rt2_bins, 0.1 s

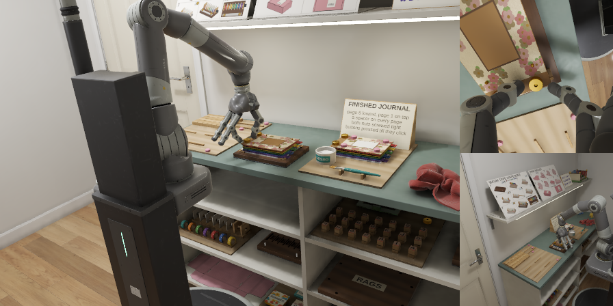R 471 -4 903, 0 0 -100, -90 43 0, 39, tips 0 -33 176, 30 123 158, 0 30 178, -30 124 158. Base. Camera -722 -909 1435, 71 60 -37, 61 -79 -11

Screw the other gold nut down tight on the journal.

0 128 128 129 128 128 128 189 128 128 128 128 128 128 128 128 128 128 128 128 128 128 128
